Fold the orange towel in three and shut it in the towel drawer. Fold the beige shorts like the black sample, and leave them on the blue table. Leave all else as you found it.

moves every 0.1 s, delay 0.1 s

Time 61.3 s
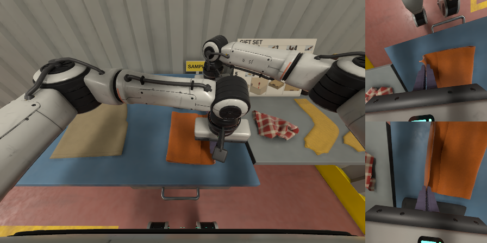C549 R527598357509600500401509508004e573529304 L524598306512598514401510513004e442532306 E500549

R485491502502499496500 L484491501500498497500
R484494502502499496500 L484494502500498496500
R484495502501500495500 L484496502500497496500
R484498501502500495500 L484498501499497496500
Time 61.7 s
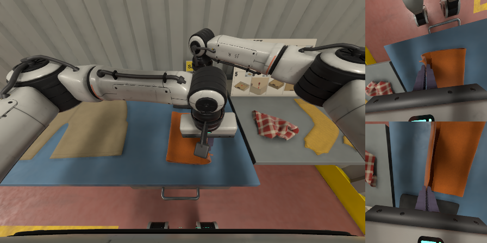C549 R520594358515599502401515508004e565527305 L517594307517598514402515510004e431531306 E500549

R484501501502499496500 L483501501499498496500
R484503502502499496500 L483504501500498496500
R484506502502500496500 L484505501500497496500
R484508501503500496500 L484508501500497497500e477503495
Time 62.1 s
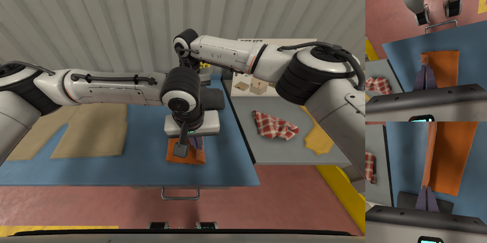C549 R512594358521598504403521508004e554527305 L510594307522596515403521506004e420534304 E500549

R485509501503499496500e478503498 L485510501500498497500e476505492
R486510502502499496500 L485511501500498496500
R485512502502499496500 L486511501500498496500
R486514501503499496500 L486513501500498497500
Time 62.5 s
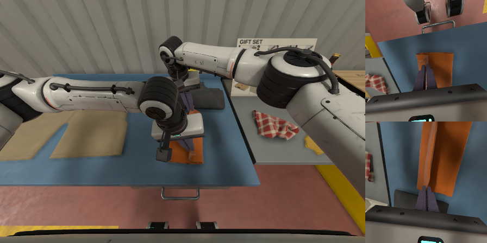C549 R506597359527596508404527508004e544528304 L503598308527595516404527502004e410536301 E500549

R487513501503499497500 L487513501500498497500
R488512501503499497500 L487513501500498497500
R489512501503499497500 L488513500500498497500
R489512501502499497500 L490512500500498497500
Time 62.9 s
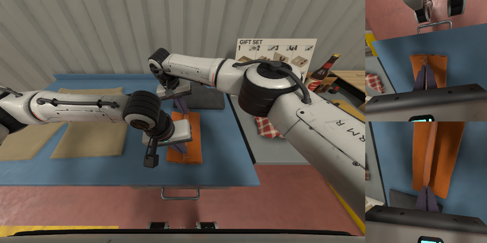C549 R500603359532594512405531508004e535532303 L497603309531594517405531500004e401541297 E500549

R491510501502499497500 L491510501500498498500
R495506501 L494506500
L498502500
R500500500
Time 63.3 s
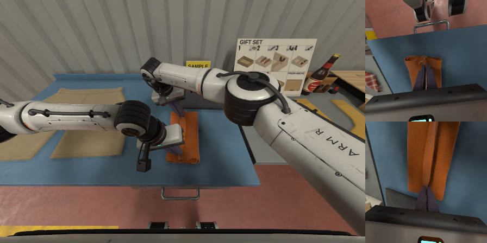C549 R496607359535592515406534508004e528535300 L494607309533593518406534498004e396544294 E500549

hold
R500500500500500500540 L500500500500500500540
R500500500500500500540 L500500500500500500540
R500499500500500500540 L500499500500500500540
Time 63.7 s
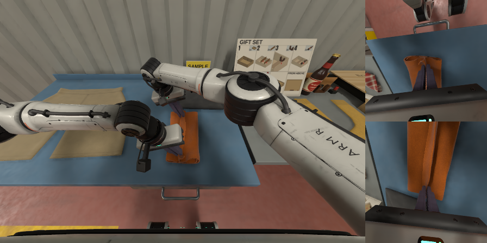C549 R496607359535593515406534508004e529535300 L493608309533593518406534498004e396544294 E500549

R499499500500500500532 L500499500500499500540
R500500500 L500499500500499500535
L500500500500500500500
hold
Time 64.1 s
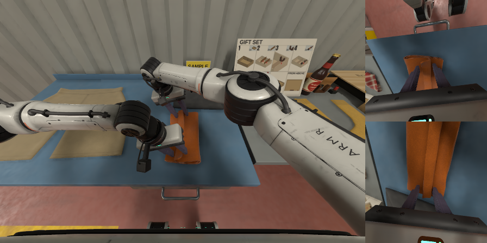C549 R496607359535593515406534508044e528535300 L493607309533593518406534497044e396544294 E500549

R499499501500500504500 L499499500500500504500
R499496500500500508500 L499497500500500508500
R499491500501500509500 L499492500500500509500
R496488500501500509500 L496487501500500509500
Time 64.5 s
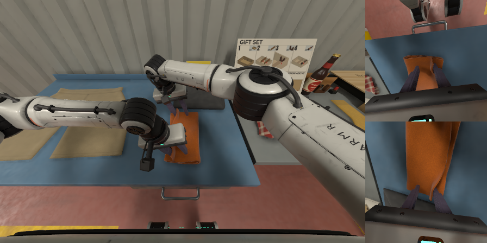C549 R496606360528595515404527508045e533534302 L493606309526595518404527498045e399542296 E500549

R494483500500500509500e522494504 L494482501500500509500
R495479500500500509500 L494479500499500509500
R495477501500500509500 L496477500499500509500
R495477500501500509500 L496477500500500509500e517476506
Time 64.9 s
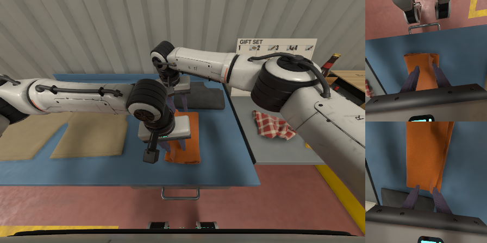C549 R494598360515598516401514508045e544530304 L491598309513598517401514498045e406535300 E500549

R497486500 L497486500
R500496500 L499496500500500502500
hold
hold
